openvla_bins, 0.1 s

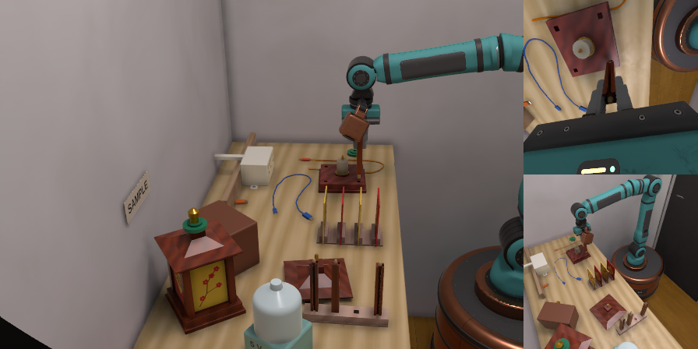R 299 -93 1801, 5 89 46, 99 0 -12, 16. Camera 1723, -5 -89 -46

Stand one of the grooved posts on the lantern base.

129 130 129 128 128 128 0
